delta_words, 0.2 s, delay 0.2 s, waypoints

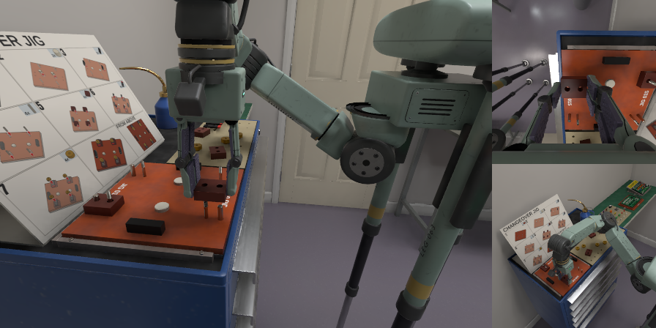R -43 176 317, 0 100 0, -99 0 11, 43. Base. Camera 260, 1 43 90, 100 -3 0

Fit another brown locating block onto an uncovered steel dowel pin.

R down 10 away 1 tipaway 0 close 11 B500500500
